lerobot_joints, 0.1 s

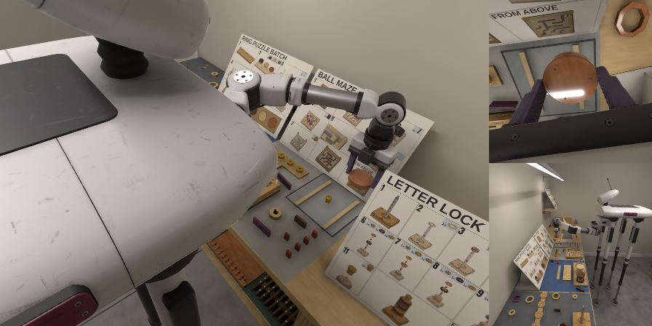R joints -41 102 85 102 77 92 113, 729 -100 121, 0 0 -100, 9 -100 0, 69. Torso joints 612. Base. Camera 60 -345 696, 50 56 -66, 77 -63 4
{"j1.pos": -40.6, "j2.pos": 102.2, "j3.pos": 84.9, "j4.pos": 102.0, "j5.pos": 77.3, "j6.pos": 92.4, "j7.pos": 112.8, "grip.pos": 62, "t1.pos": 612.5, "forward.pos": 0.0, "left.pos": 0.0, "turn_left.pos": 0.0}

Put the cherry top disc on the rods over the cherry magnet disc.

{"j1.pos": -49.4, "j2.pos": 101.7, "j3.pos": 83.5, "j4.pos": 107.7, "j5.pos": 76.6, "j6.pos": 92.5, "j7.pos": 113.3, "grip.pos": 52, "t1.pos": 612.5, "forward.pos": 0.1, "left.pos": 0.0, "turn_left.pos": 0.0}
